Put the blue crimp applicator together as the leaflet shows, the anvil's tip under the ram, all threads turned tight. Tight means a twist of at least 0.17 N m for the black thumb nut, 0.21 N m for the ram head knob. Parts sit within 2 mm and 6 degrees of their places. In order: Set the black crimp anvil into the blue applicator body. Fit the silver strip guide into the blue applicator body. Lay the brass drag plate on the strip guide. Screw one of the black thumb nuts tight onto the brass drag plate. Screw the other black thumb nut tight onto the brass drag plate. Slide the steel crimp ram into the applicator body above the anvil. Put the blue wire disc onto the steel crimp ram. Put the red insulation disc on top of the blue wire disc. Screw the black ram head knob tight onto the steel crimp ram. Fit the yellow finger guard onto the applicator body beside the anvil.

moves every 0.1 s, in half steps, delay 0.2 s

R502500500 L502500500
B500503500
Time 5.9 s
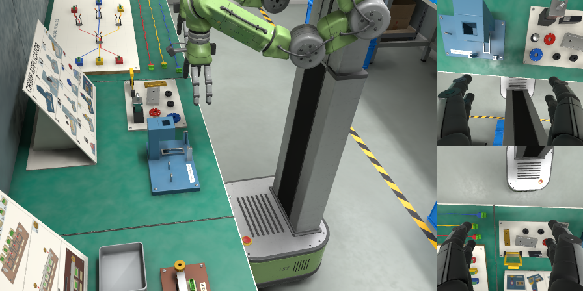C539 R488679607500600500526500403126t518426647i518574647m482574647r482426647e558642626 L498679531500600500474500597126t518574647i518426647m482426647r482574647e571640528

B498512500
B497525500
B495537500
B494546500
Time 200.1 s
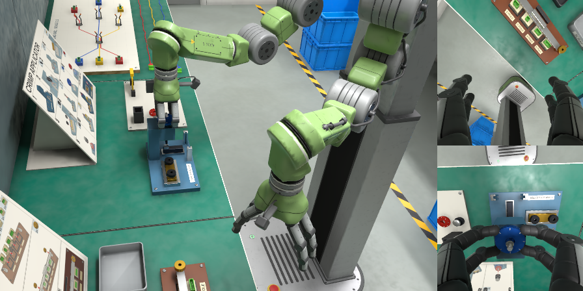C539 R478693504500600500520500402030t519477629i518523629m482524629r482476629e540649546 L540677389500600500418500557126t518574647i518426647m482426647r482574647e582636450

R501500504t500494500i500506500m500506500r500494500
Rt500493501i500507501m500507501r500493501
Rt500496501i500505501m500505501r500496501
Rt500499501i500502501m500501501
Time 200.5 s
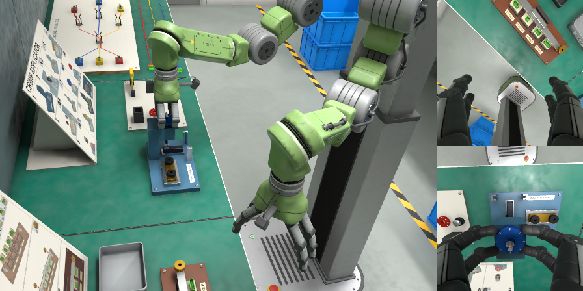C539 R478694505500600500520500402039t519472629i518527629m482527629r482473629e540649546 L540677389500600500418500557126t518574647i518426647m482426647r482574647e582636450

R502492502
R502478502
R498464508500498500500
R494454521500492500500
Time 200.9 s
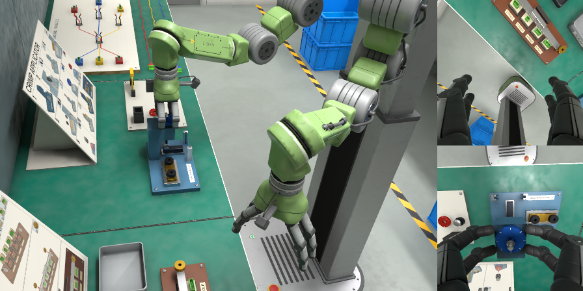C539 R478693505500600500520500402044t519470630i518530630m482530630r482470630e540649546 L540677389500600500418500557126t518574647i518426647m482426647r482574647e582636450

R487462544500482500500
R479492577500468500500
R473522599500454500500
R471544606500444500500
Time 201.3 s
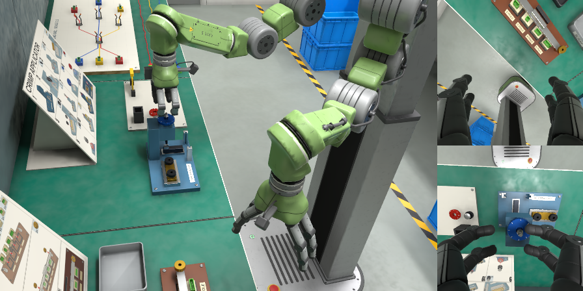C539 R476685511499600500529500404044t519470630i518530630m482530630r482470630e539646548 L540677389500600500418500557126t518574647i518426647m482426647r482574647e582636450

R472552605500440500500
R474558603502438500500
R477562599502438500500
R477566595502440502500
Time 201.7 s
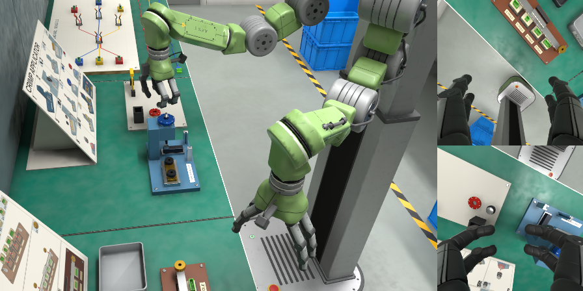C539 R470694532500600499565499424044t519470630i518530630m482530630r482470630e541648556 L540677389500600500418500557126t518574647i518426647m482426647r482574647e582636450

R479566588500446502500
R484560572500458502500
R489550557502468502500
R492540539502478502500
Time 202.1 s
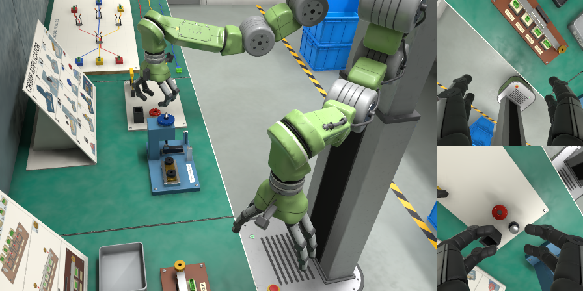C539 R465708551501600499590499456044t519470630i518530630m482530630r482470630e541651563 L540677389500600500418500557126t518574647i518426647m482426647r482574647e582636450

R496528522502488502500
R500514508
hold
hold
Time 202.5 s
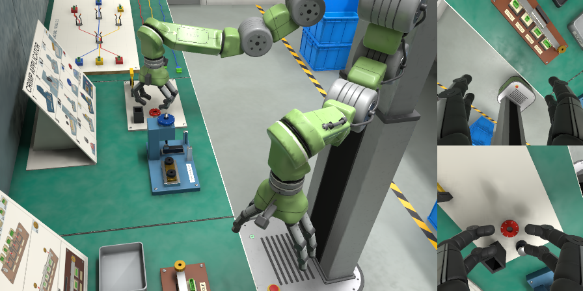C539 R464716558500600500595500469044t519470630i518530630m482530630r482470630e540653565 L540677389500600500418500557126t518574647i518426647m482426647r482574647e582636450

R502510500500500500500t500503500i500499500m500499500r500501500e498514500
R500520500t500506500i500495500m500495500r500505500
R500532500t500505500
R498534500
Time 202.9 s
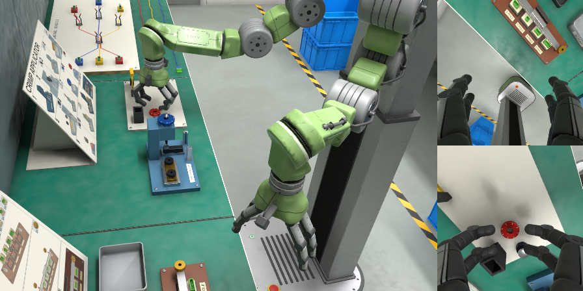C539 R464718558500600500595500469042t519471630i518530630m482529630r482470630e540654565 L540677389500600500418500557126t518574647i518426647m482426647r482574647e582636450

R504536501t500501499i500496499m500496499r500504499
R502524500t500499500i500499500m500499500r500501500
R502512500t500500499i500496499m500496499r500503499
Rt500504498i500491497m500491497r500509497
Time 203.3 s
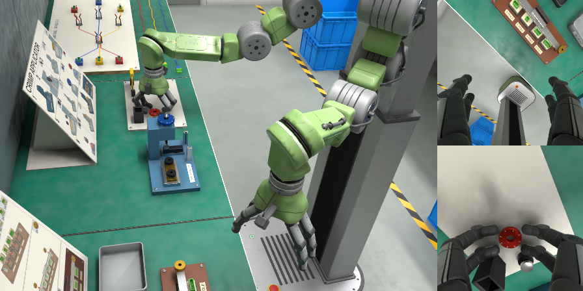C539 R463724558500600500595500469033t519476630i518524630m482524630r482475630e540656565 L540677389500600500418500557126t518574647i518426647m482426647r482574647e582636450

Rt500500501i500501501m500501501r500500501
hold
Rt500500502i500500502m500500502r500500502
Rt500507501i500492501m500493501r500508501
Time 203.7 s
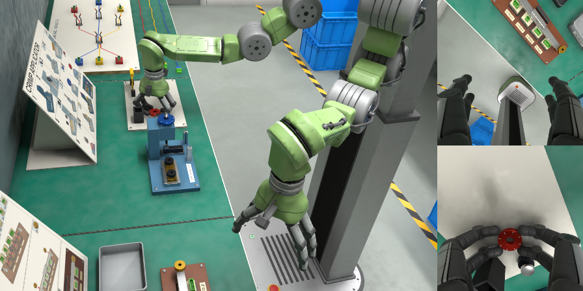C539 R463725558500600500595500469027t519477629i518520629m482520629r482479629e540656565 L540677389500600500418500557126t518574647i518426647m482426647r482574647e582636450

R502502502t500509501i500492501r500508501
Rt500504499i500495498m500495498r500505498
Rt500505497i500492495m500491495r500509495
Rt500507495i500488492m500487492r500512492
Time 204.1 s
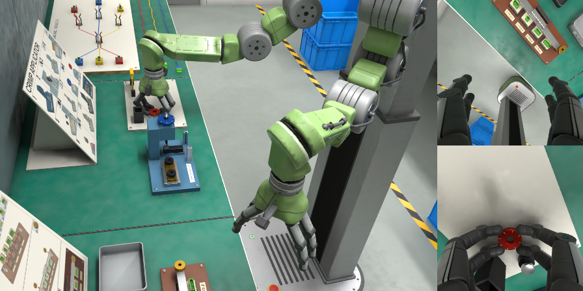C539 R463725558500600500595500469018t519483631i518517631m482517631r482483631e540656565 L540677389500600500418500557126t518574647i518426647m482426647r482574647e582636450

R504498503i500489494m500489494
R504484503t500505497r500510495
R504464503m500491496
R514442501
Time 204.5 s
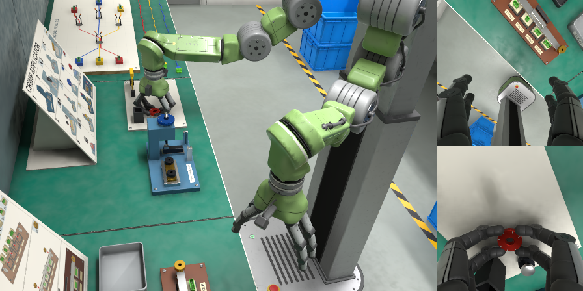C539 R463725558500600500595500469015t519484629i518515628m482514628r482485628e540656565 L540677389501600500418500557126t518574647i518426647m482426647r482574647e582636450

R525426497
R536416472
R539412444
R538418420
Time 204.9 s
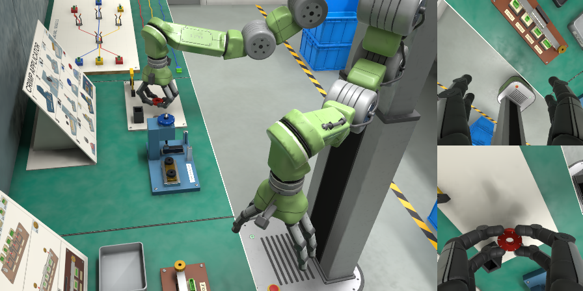C539 R467713558499600500595501468015t519484628i518515628m482514628r482485628e543655565 L540677389501600500418500557126t518574647i518426647m482426647r482574647e582636450

R532426406
R528434395
R525440391
R520448388
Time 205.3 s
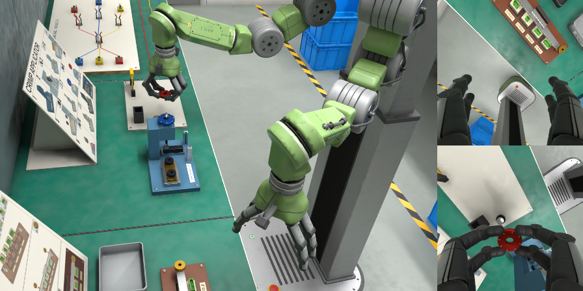C539 R474696541499600500595501469015t519484628i518515628m482514628r482485628e547651562 L540677389500600500418500557126t518574647i518426647m482426647r482574647e582636450

R517454389
R511466398
R509476412
R504492436
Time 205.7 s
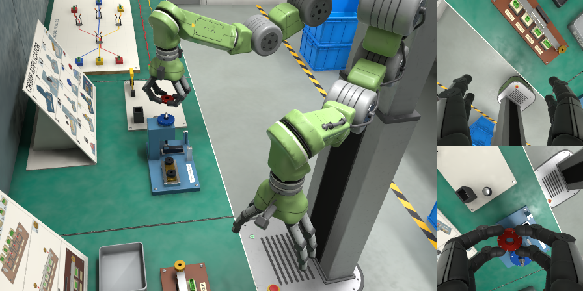C539 R477686517500600501595500469015t519484628i518515628m482514628r482485628e543646553 L540677389501600500418500557126t518574647i518426647m482426647r482574647e582636450

R502504458
R501506482
hold
R502498502
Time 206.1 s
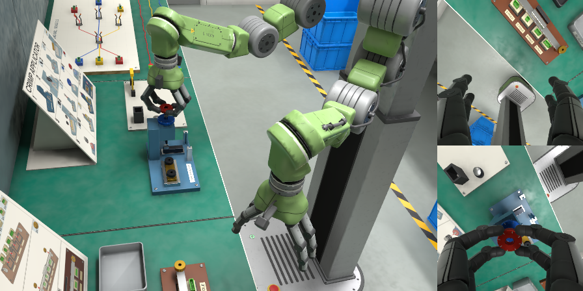C539 R478685505500600501595500469015t519484628i518515628m482514628r482485628e539644546 L540677389500600500418500557126t518574647i518426647m482426647r482574647e582636450

hold
hold
R502504502
R502508502
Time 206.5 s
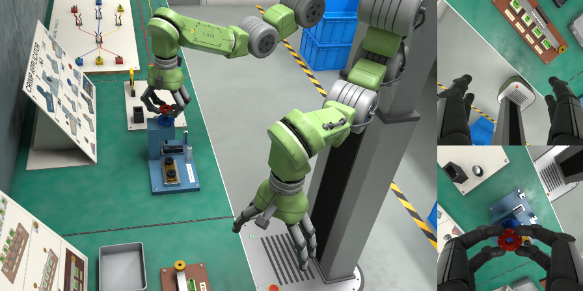C539 R478685504500600500595500469015t519484628i518515628m482514628r482485628e539644546 L540677389500600500418500557126t518574647i518426647m482426647r482574647e582636450

R502508502
R502508502
R504508503
R504508503
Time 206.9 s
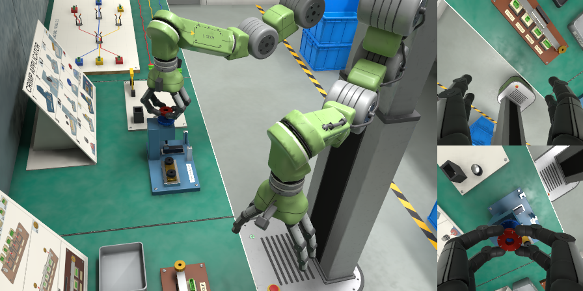C539 R478687504500600500595500469015t519484628i518515628m482514628r482485628e539645546 L540677389500600500418500557126t518574647i518426647m482426647r482574647e582636450

R502508502
R502510502
R502510502
R502510502
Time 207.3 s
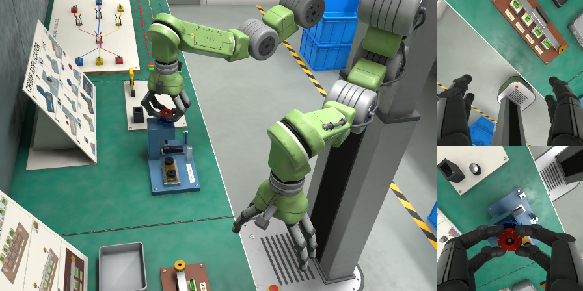C539 R478689504500600500595500469015t519484628i518515628m482514628r482485628e539646546 L540677389500600500418500557126t518574647i518426647m482426647r482574647e582636450

R502508502
R502508502
hold
hold
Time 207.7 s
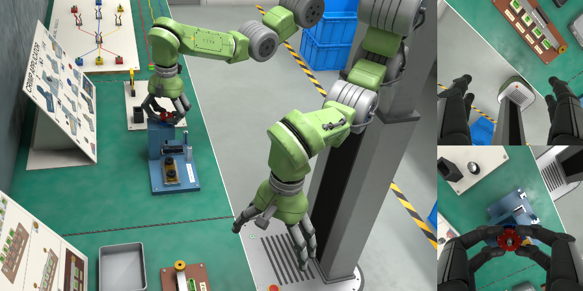C539 R478691504500600500595500469015t519484628i518515628m482514628r482485628e540647546 L540677389500600500418500557126t518574647i518426647m482426647r482574647e582636450

hold
Rt500504498i500493497m500493497r500508496
Rt500501499i500497499m500498499r500503499
Rt500499500i500501500m500501500r500499500
Rt500499500m500501500r500499500
Rt500498500i500502500m500501500r500498500
Rt500498500i500502500m500502500r500498500
Rt500494501i500506501m500507501r500494501
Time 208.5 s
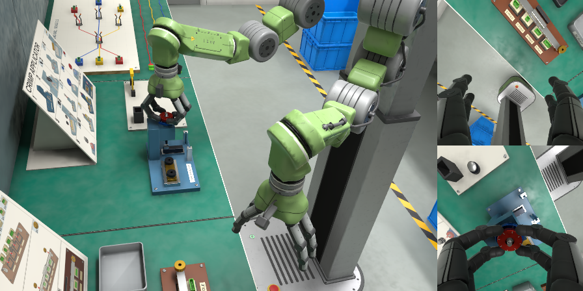C539 R478691504500600500595500469018t519483628i518516628m482516629r482483629e540647546 L540677389500600500418500557126t518574647i518426647m482426647r482574647e582636450

Rt500493502i500508502m500509502r500492502
Rt500492503i500509502m500510502r500491502
Rt500494503i500508502m500508502r500492502
Ri500507502m500504501r500494502
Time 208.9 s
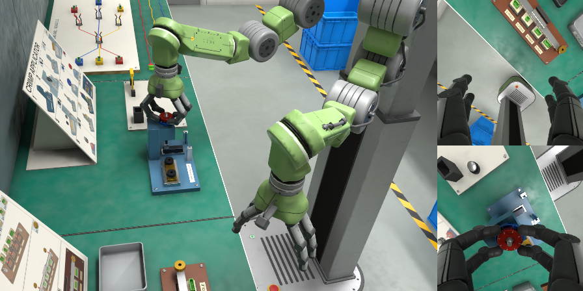C539 R478691504500600500595500469026t519478629i518520629m482520629r482479629e540647546 L540677389500600500418500557126t518574647i518426647m482426647r482574647e582636450

Rt499496503i500501501m500499501r500500501
R501500504i500498500m500498500r500503500
R501488504i500497500
R502474502t500498502m500499500
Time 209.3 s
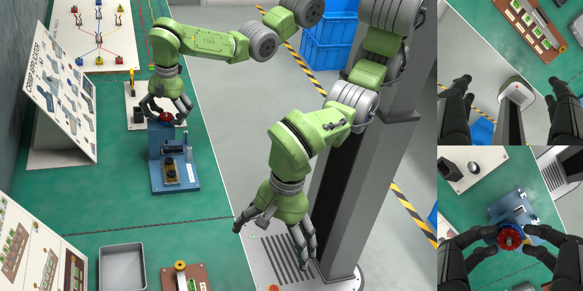C539 R478691504500600500595500469037t518475629i518528631m482527631r482472631e540647546 L540677389500600500418500557126t518574647i518426647m482426647r482574647e582636450

R500458502t501502500m500499500
R502454502t501503499i500499500
R504468503
R502486502t500502499
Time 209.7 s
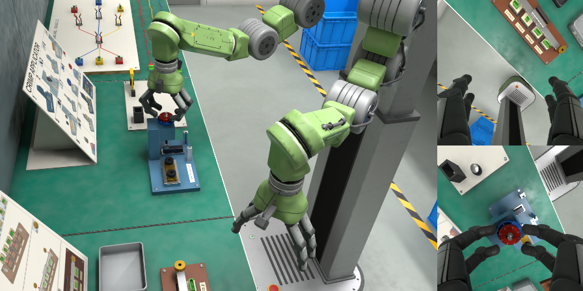C539 R478687504500600500595500469037t518472632i518525631m482525631r482475631e539645546 L540677389501600500418500557126t518574647i518426647m482426647r482574647e582636450

hold
hold
hold
hold
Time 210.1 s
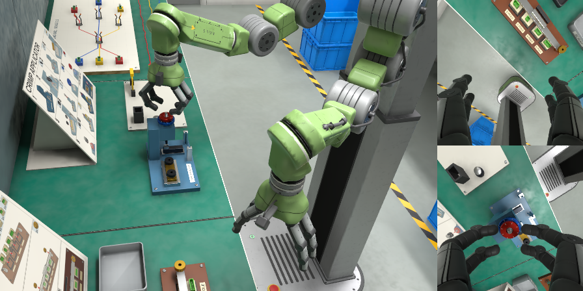C539 R478682504500600500595500469034t519475631i518525631m482525631r482475631e539642546 L540677389500600500418500557126t518574647i518426647m482426647r482574647e582636450

Rt500498502i500502502m500502502r500498502
Rt500489509i500512510m500512510r500488510
Rt500474516i500530517m500530517r500470517
Rt500458514i500538514m500538514r500463514
Rt500467507i500533506m500533506r500468506
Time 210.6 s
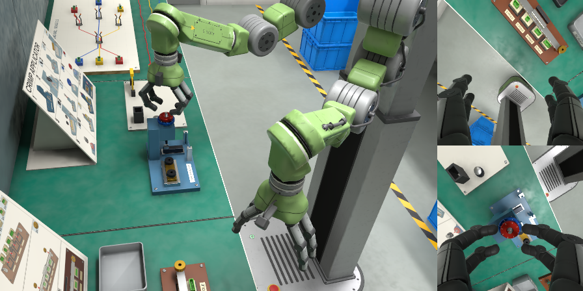C539 R478683504500600500595500469040t519472634i518528634m482528634r482472634e539642546 L540677389500600500418500557126t518574647i518426647m482426647r482574647e582636450

Rt500478500i500522500m500522500r500478500
Rt500490499
Rt500495499i500505499m500505499
hold
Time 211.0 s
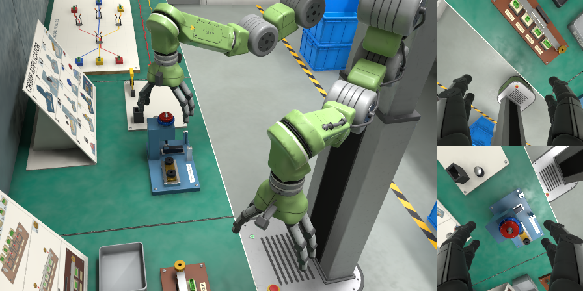C539 R478683504500600500595500469122t519431648i518569647m482569647r482432647e539642546 L540677389500600500418500557126t518574647i518426647m482426647r482574647e582636450

R501500506t500510500i500495500m500495500r500506500
R500504510500496500500t500512500i500489500m500489500r500512500
R499510516500492500500t500511500i500488500m500488500
R495516524500490500500t500507499i500489499m500489499r500510499
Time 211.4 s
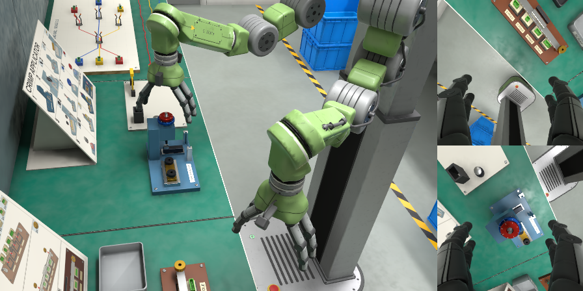C539 R478683505500600500595500469126t519429647i518573647m482573647r482427647e539643546 L540677389500600500418500557126t518574647i518426647m482426647r482574647e582636450

R494520529500486500500t500505499i500489499m500489499r500510499
R493524535500482500500t500504500i500489500m500489500r500511500
R492528541500476500500t500505500i500488500m500488500r500512500
R489530547500470500500t500507500i500487500m500487500r500513500
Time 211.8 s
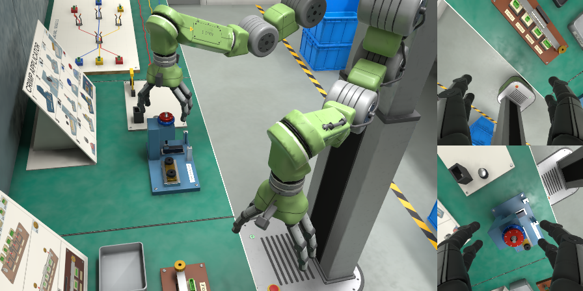C539 R477686509500600500597500476100t519442647i518557647m482557646r482442647e539644548 L540677389500600500418500557126t518574647i518426647m482426647r482574647e582636450

R488534551500464502500t500508500i500488500m500488500r500512500
R487538555500460502500t500508500i500488500m500488500r500512500
R487540559500458500500t500508500i500488500m500488500r500512500
R487540559500458500500t500509500i500488500m500488500r500512500
